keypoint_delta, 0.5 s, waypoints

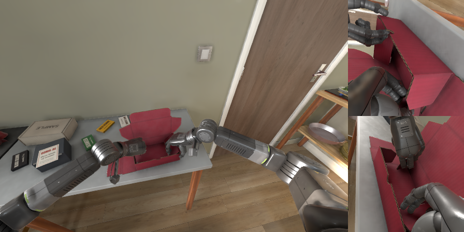R 12 535 367, -8 100 -2, -90 -7 42, 42, tips 15 19 124, 24 75 126, 6 78 125, -10 40 66, -21 39 60. L -180 555 401, -24 78 58, -96 -8 -28, 0, tips 14 -39 123, 20 -54 125, 4 -49 124, -10 -43 56, -22 -42 51. Base. Head -14 37. Camera 1390, 1 63 77, 100 -1 0

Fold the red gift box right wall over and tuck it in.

R497502500519498526517505483t500499500i500501500m500496500r500500500l500500500 L500511500501503495501503495t504470485i499515493m501512493r500500500l501501501 B500500500
